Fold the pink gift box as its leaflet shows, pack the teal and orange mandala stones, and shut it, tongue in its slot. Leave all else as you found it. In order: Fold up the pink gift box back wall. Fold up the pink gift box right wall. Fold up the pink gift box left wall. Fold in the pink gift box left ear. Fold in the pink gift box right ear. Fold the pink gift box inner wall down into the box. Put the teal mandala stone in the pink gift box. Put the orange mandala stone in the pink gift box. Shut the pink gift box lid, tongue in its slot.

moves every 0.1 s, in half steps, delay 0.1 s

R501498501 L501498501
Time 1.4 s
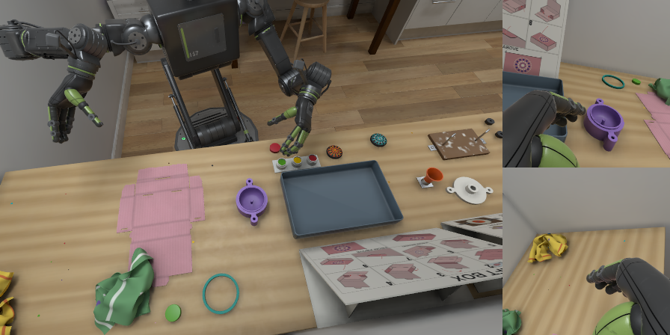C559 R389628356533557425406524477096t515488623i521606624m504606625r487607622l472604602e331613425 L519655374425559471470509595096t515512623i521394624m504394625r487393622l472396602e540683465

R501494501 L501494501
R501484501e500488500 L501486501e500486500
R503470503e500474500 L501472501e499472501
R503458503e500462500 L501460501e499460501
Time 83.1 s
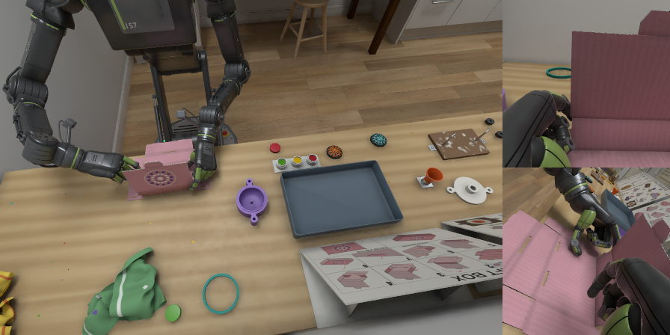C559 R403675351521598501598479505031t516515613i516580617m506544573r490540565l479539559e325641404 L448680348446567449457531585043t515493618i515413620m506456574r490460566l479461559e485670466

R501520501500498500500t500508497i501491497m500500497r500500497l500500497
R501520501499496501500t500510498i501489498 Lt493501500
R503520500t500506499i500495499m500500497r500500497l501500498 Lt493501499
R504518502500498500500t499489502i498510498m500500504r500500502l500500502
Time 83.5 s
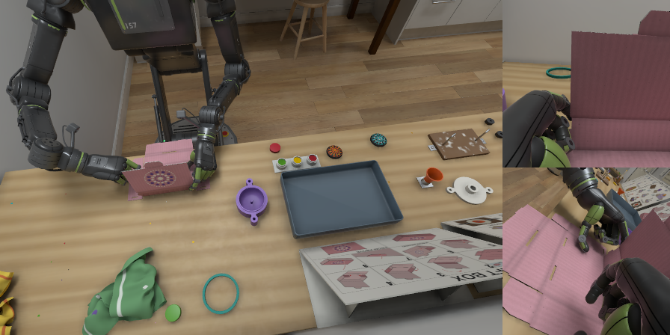C559 R403679351520598501598480507018t516524610i517570615m506544570r490540562l479539556e326642404 L448680348446567449457531585043t515493618i515413620m506456574r490460566l479461559e485670466

R506516503500498500500m500500504r500500502
R504518502500498500500 Lt493501500
R504520502t500496500r500500502l500500502 Lt493502500
R504518502i500501500
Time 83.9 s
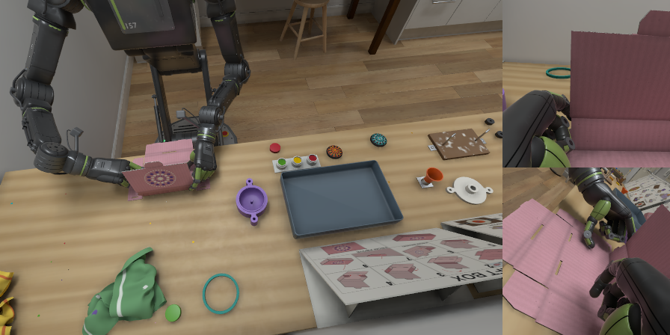C559 R404684351521598502597479509035t515512612i515581613m506544574r490540564l478539558e328643405 L448680348446567449457531585043t515493618i515413620m506456574r490460566l479461559e485670466

R501514501 Li501502500
R500508500
R500508503
Lt493503499
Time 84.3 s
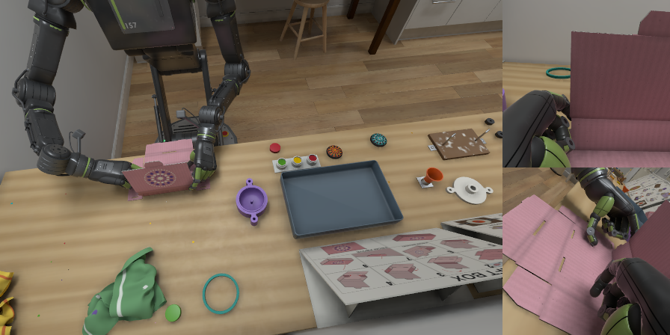C559 R404685351520598502598480509035t515513611i515582613m506544574r490540566l478539560e328644405 L448680348446567449457531585043t514493618i515413620m506456574r490460566l479461559e485670466

R501506501
Lt494504499
R506506503t500498502
R513504505
R517504506 Lt494504499
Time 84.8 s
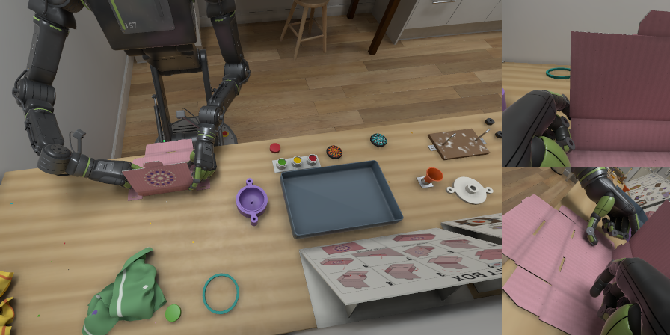C559 R405685351520598501598480508036t515512611i515582613m506544574r490540566l478539560e328644405 L448680348446567449457531585043t514493618i515413620m506456574r490460566l479461559e485670466

R518506505 Lt494505499
R518506505
R515506505e506500497 Li499501500
R513506505e501498499 Lt494505499
